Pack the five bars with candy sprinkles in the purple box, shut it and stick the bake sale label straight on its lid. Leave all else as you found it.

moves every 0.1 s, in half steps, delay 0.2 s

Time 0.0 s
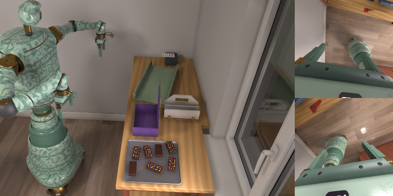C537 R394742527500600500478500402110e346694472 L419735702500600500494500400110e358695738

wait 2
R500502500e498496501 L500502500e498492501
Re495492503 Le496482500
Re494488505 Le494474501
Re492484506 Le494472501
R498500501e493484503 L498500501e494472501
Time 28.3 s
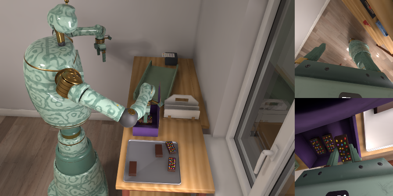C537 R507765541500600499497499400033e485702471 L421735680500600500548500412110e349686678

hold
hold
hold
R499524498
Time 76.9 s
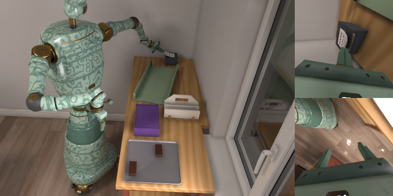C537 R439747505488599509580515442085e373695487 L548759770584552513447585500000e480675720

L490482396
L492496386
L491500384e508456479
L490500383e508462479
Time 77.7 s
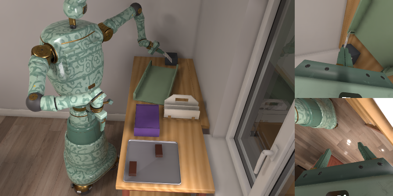C537 R438747505488599509580515442085e373695487 L544747732584552514447585500000e484648711

L491500384
L491498384e508512498
L489498385e508522503
L489500385e505538511
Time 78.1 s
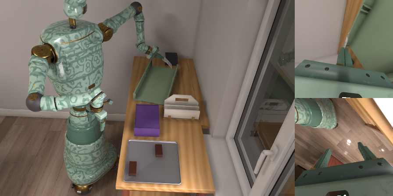C537 R438747505488599509580515442085e373695487 L541747708584552513447585500000e484647710

L489500385e503556516
L488500388
L486500387
L481500387
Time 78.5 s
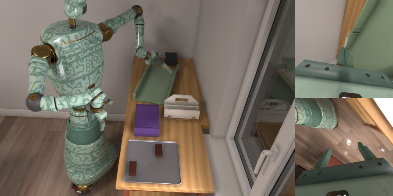C537 R438747505488599509580515442085e373696487 L539746684584553513447585500000e486655712

L479500391
L476500390
L471500389
L467500389
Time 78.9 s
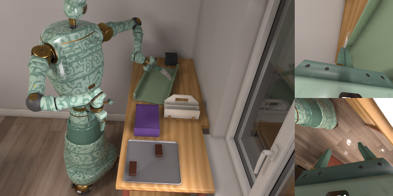C537 R438747505488599509580515442085e373695487 L535746661584553513447585501000e483682717

L465500390
L464500388500500500500e482624389
L464500388e482602380
L464498388e481584376
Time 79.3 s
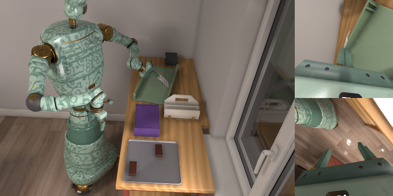C537 R438747505488599509580515442085e373695487 L529746638584553513447585501000e477718703

L463498389e479568377
L463498391e478550380
L463500391e477536382
L463500391e477524387
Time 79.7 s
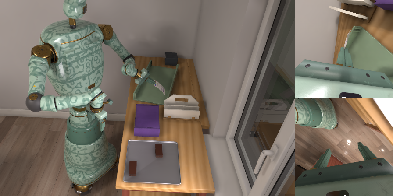C537 R438747505488599509580515442085e373695487 L521746615584553513447585501000e472737677

L463500391
L464498393
L464498393
L464498393
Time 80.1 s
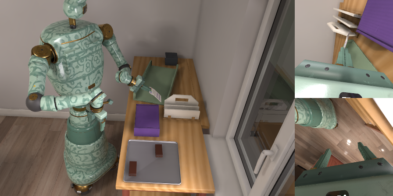C537 R438747505488599509580515442085e373695487 L514746592584553513447585500000e467743652

L463500396e485478408
L466500401
L474500417500502500500
L480500439
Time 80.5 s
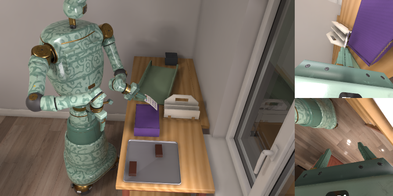C537 R438747505488599509580515442085e373695487 L506745569584552513447585501000e461740631

L486502462
L495502485
hold
L501500502
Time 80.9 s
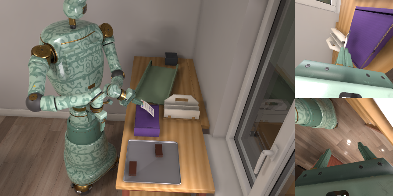C537 R438747505488599509580515442085e373695487 L501745556584552513447585501000e458735618

hold
L500510500
L500532500498498501500
L500546500
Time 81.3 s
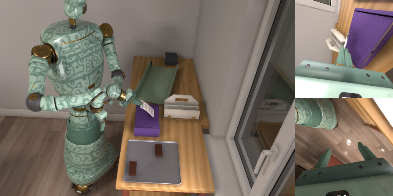C537 R438747505488599509580515442085e373695487 L501745555584552513447585501000e458735618

L500550500
L500546500
L501546502
L499544503e509498505
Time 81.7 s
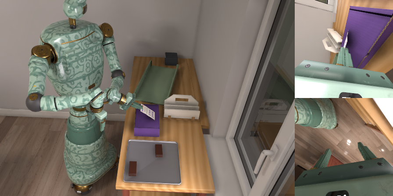C537 R438747505488599509580515442085e373695487 L501754555584553513447585500000e458736619

L499540503
L500528500
L500514500
hold
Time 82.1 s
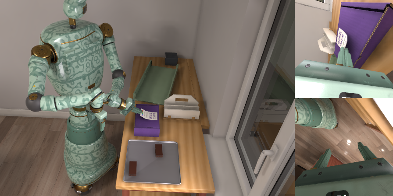C537 R438747505488599509580515442085e373695487 L501763555584553513447585500000e460736620

hold
hold
L498500501500500500512
hold
